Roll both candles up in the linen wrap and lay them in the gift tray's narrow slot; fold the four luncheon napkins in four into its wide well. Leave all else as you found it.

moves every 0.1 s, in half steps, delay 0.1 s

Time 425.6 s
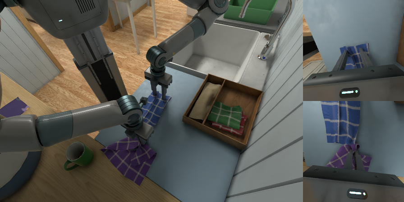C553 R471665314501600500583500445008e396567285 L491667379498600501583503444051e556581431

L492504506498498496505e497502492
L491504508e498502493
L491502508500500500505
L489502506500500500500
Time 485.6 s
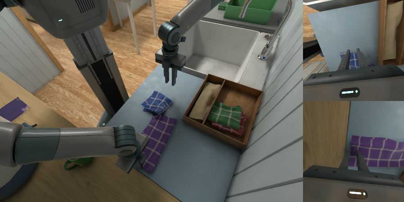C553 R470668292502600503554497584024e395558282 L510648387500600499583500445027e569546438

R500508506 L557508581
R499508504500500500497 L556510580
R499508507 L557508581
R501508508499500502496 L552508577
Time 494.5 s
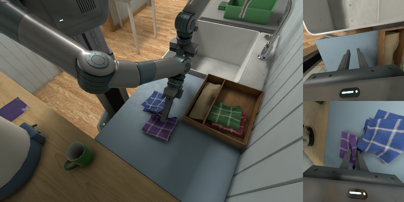C553 R496663339469582452533557575022e449573332 L525651408500600500583500445027e568542468

hold
hold
R499500502511502494504
R502502501520504486509
R502502501528506479500
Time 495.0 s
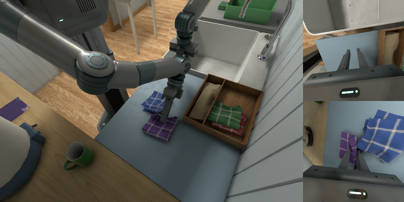C553 R496663339471585456536552578031e447573329 L525651408500600499583500445027e568542468

R503504503530506478504
R505502504531506476500
R508502507531506476504
R506500508530506478500e449512448
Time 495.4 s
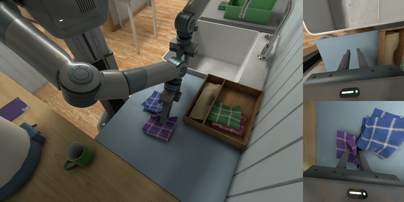C553 R497664340482594473544533584039e439573318 L525651408500600500583500445027e568542468

R506500508530506478500e447518454
R506500508524506481500
R508500509522508484500
R511502515517508486500
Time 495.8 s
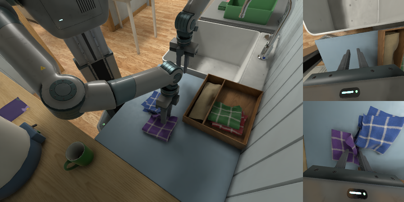C553 R499664341492599488550515585039e431576311 L525651408500600500583500445027e568541468

R513502519516508487500
R513502519516508487500
R513502519515506489500
R511502520512504492500
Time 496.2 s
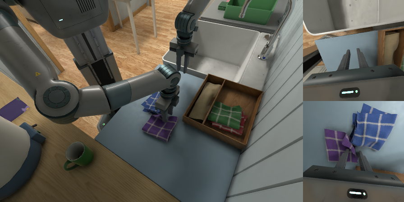C553 R502665344498600498554503584039e428578309 L525651408500600500583500445027e568541468

R511502520
R511502520
R511502520
R510500516
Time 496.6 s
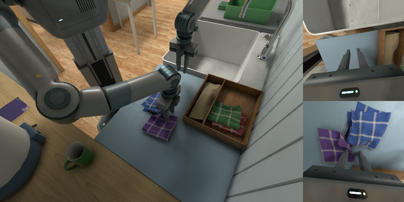C553 R504666347500600501555499583039e429579311 L525651408500600500583500445027e568541468

R508498512498502499500
R503492505498508499500
R502484501500516500500
R500468497500522500500
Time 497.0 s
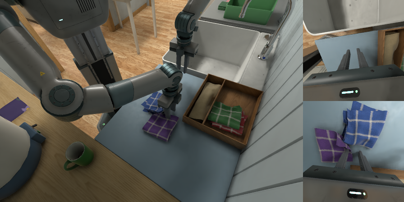C553 R505665349500600500558500581039e430579312 L525651408500600500583500445027e568541468

R498454496500524500500
R497440495500524500500
R495436493500522500500
R495450493500516500500
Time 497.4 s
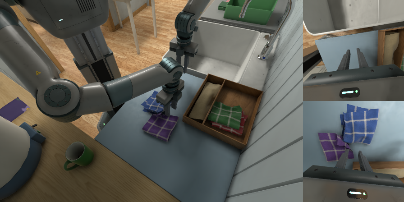C553 R505656348500600500569499572039e430576310 L525651408500600500583500445027e568541468

hold
R497490500
hold
hold
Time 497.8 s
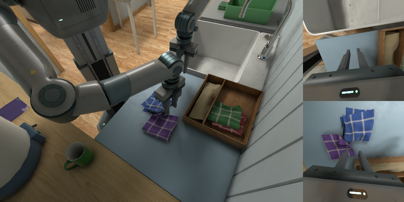C553 R505653347500600500572500570039e430574309 L525651408500600500583500445027e568541468

hold
R497498500
R494498498 L497498497500502500500 B500500501
R492498493 L495498493 B500500504
R489498488500502500500 L495498488500504500500 B500500506
R486498485500504500500 L494498482500504500500 B499500509
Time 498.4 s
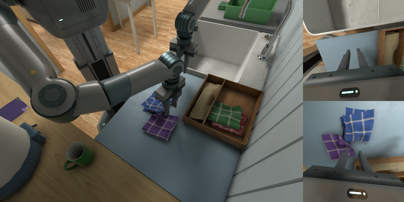C553 R505653347500600500571500570039e430574308 L525651408500600500583500445027e568541468

R483498480500506500500 L494498476500506500500 B499501511
R478498476500508500500 L494498471500506500500 B499501514
R475498471500508500500e474508481 L493498465500508500500 B499500515
R473498467500508500500 L493498459500508500500 B499500517
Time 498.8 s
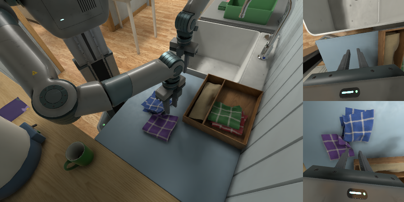C553 R506653348500600500571500570039e431574307 L525651409500600500584500445027e567542470

R469498463500510500500 L488498455500510500500 B499500519
R469498460500510500500 L488498453500510500500 B499501521
R467498458500512500500 L489498451500512500500 B498501522
R466498457500512500500 L491498450498512499500 B498501523
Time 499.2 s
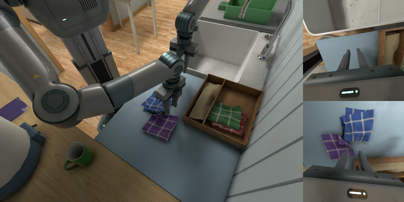C553 R506653348500600500571500570039e433575304 L525651408500600500584500445027e566543471

R464498456500512500500 L490498447498512499500 B498500524
R463498455500512500500 L487498444498512499500 B499500524
R462498452500512500500 L487498441500512500500 B499501524
R462498452500512500500 L489498443500512500500 B499501523
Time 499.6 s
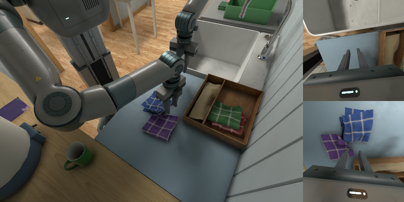C553 R506653348500600500571500570039e435574301 L525651409500600500584500445027e564544473

R464498456500512500500 L489498446500512500500 B498501523
R464498459500512500500 L489496448500512500500 B498500522
R464498459500512500500 L488496450500512500500 B499500521
R466498460500510500500 L490496454500510500500 B499500520
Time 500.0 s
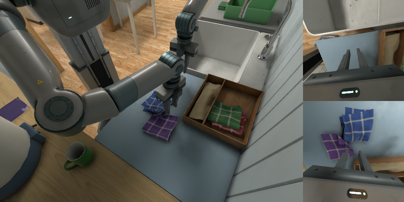C553 R506653348500600500571499570039e437574298 L525651408500600500583500445027e562545474

R470500461500510500500 L491498455500510500500 B499501519
R473500467500508500500 L491500461498508499500 B499501517
R477498472500508500500 L493498465498508499500 B499501514
R478498473500506500500 L492498469500506500500e503498457 B499500512
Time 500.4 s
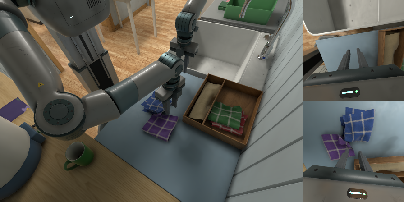C553 R505653347501600500571499570039e438574296 L525651408500600500583500445027e560546476

R480498477500506500500 L492496475500506500500 B499500510
R483498483 L494498479 B500500508
R489498488 L496498486 B500500505
R494498495500502500500 L497500492500502500500
